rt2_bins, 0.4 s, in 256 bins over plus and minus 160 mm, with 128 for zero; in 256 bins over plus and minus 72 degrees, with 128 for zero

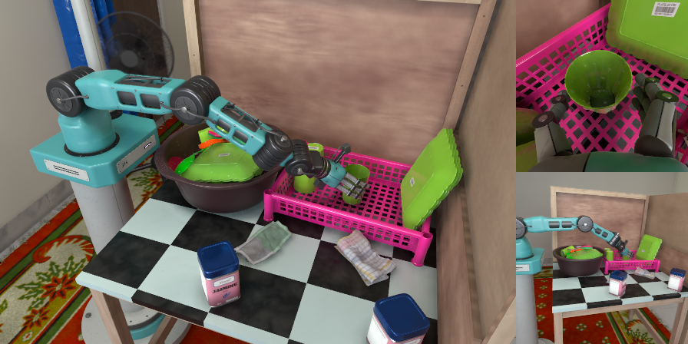R 792 193 97, 58 58 -57, 71 -70 0, 87, tips 0 -52 122, 19 50 123, 0 50 123, -19 50 123. Camera 899 -741 775, -32 75 -58, 92 39 -1

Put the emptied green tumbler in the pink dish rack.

0 109 109 177 128 128 128 15 128 126 128 128 129 128 128 129 128 128 129 128
